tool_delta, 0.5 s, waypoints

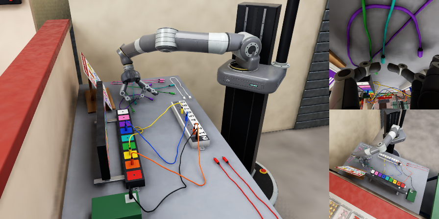R -177 707 1411, 19 88 -43, 96 -9 25, 15, tips 0 -20 158, 30 125 157, 0 18 160, -30 125 157. Base. Camera 1535, -1 48 88, 100 1 0

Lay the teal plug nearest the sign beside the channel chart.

R506499519500500500501t500500501i500500500m500501500r500500500
